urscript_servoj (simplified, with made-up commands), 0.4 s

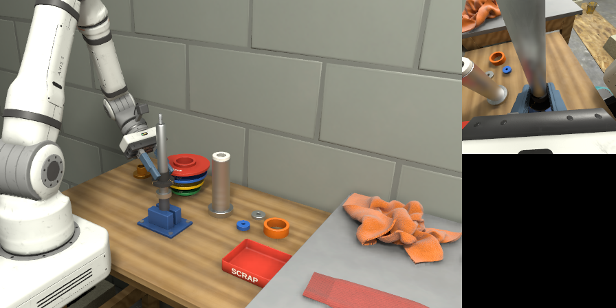R joints -18 24 133 -50 65 -21, 386 -57 155, -14 -77 -62, -98 19 0, 32. Torso joints 402. Camera -396 -773 643, 77 50 -38, 55 -83 2
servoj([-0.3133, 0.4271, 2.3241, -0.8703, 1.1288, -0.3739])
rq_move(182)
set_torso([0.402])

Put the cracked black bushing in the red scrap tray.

servoj([-0.3149, 0.2222, 2.2801, -0.8011, 1.2994, -0.5688])
rq_move(255)
